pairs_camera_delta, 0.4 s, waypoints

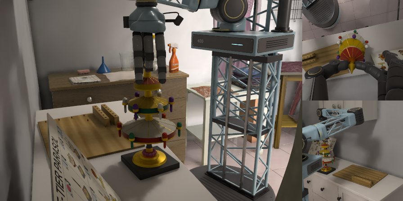R -10 -90 860, 2 95 30, 9 29 -95, 14, tips 0 -21 158, 30 95 176, 0 16 160, -30 95 176. Base. Camera 1283, -2 -95 -30

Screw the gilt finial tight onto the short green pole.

position x=-3 y=+1 z=+1 rotation rx=+1.1 ry=+37.3 rz=+11.2 grip=-14 thumb thumb_x=+0 thumb_y=+5 thumb_z=-2 index index_x=+0 index_y=+0 index_z=+0 middle middle_x=+0 middle_y=-8 middle_z=-4 ring ring_x=+0 ring_y=-1 ring_z=+0 | base forward=+0 left=+0 turn_left=+0.0
